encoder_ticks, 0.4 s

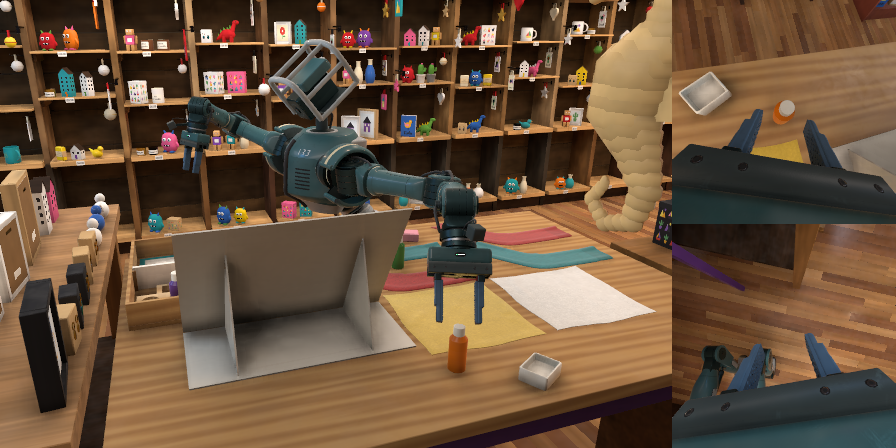R joints 118 73 -89 122 -76 97 35, 382 -294 140, 25 7 -97, 26 -97 0, 55. L joints 82 109 -70 56 -97 66 3, 204 874 91, 34 48 -81, 82 -57 0, 56. Torso joints 167. Base. Camera 791 1513 560, -45 -83 -33, -88 47 -1
3396,2881,1038,3433,1182,3155,2451,55,2983,3284,1251,2689,950,2797,2080,56,167,0,0,2048

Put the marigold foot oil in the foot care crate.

3396,2881,1038,3433,1182,3155,2451,55,2984,3270,1235,2665,958,2781,2070,56,167,0,0,2048
